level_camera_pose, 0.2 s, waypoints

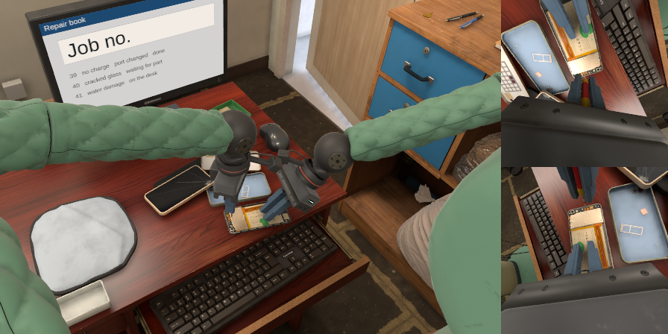R 71 803 649, -65 73 -21, -30 0 95, 13. L -11 766 640, -1 100 0, -27 0 -96, 13. Base. Camera 824, 3 71 70, 100 -4 0
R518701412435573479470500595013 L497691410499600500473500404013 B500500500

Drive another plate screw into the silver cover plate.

R518702412436574479470500595013 L497692410499600500474500404000
